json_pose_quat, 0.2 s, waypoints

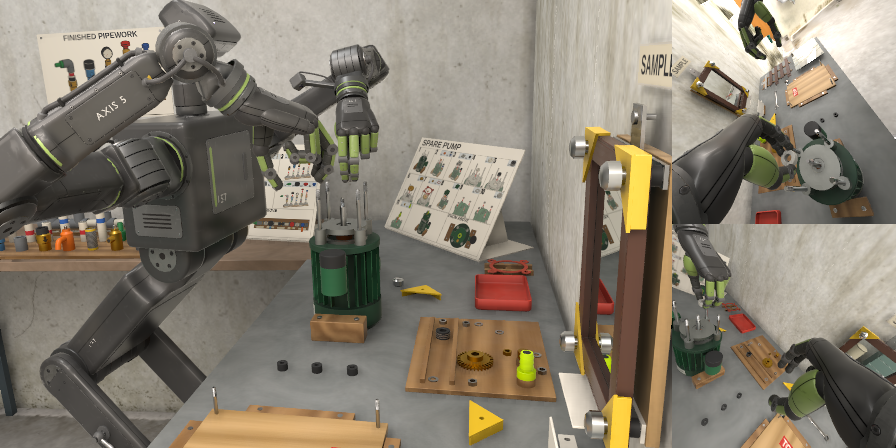R 373 -283 345, 1 25 -97, 81 56 16, 43, tips 15 18 124, 24 75 125, 6 76 126, -10 40 66, -22 40 60. L 345 6 297, 1 0 -100, -38 92 0, 18, tips 14 -29 125, 24 -62 126, 7 -61 125, -10 -43 56, -22 -42 51. Base. Camera 723 -1034 487, -36 90 -25, 93 36 -5
{"right": {"position": [0.373, -0.283, 0.345], "rotation": [0.054, -0.455, -0.881, -0.116], "gripper": 0.043, "thumb": [0.015, 0.018, 0.124], "index": [0.024, 0.075, 0.125], "middle": [0.006, 0.076, 0.126], "ring": [-0.010, 0.040, 0.066], "little": [-0.022, 0.040, 0.060]}, "left": {"position": [0.345, 0.006, 0.297], "rotation": [0.005, -0.195, 0.981, 0.000], "gripper": 0.018, "thumb": [0.014, -0.029, 0.125], "index": [0.024, -0.062, 0.126], "middle": [0.007, -0.061, 0.125], "ring": [-0.010, -0.043, 0.056], "little": [-0.022, -0.042, 0.051]}, "base": [0.000, 0.000, 0.000]}

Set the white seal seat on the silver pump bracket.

{"right": {"rotation": [0.054, -0.455, -0.881, -0.115], "gripper": 0.042}, "left": {"position": [0.330, 0.004, 0.279], "rotation": [0.001, -0.191, 0.982, -0.001], "gripper": 0.003, "thumb": [0.015, -0.039, 0.122], "index": [0.023, -0.055, 0.124], "middle": [0.006, -0.058, 0.124], "ring": [-0.010, -0.044, 0.055]}}
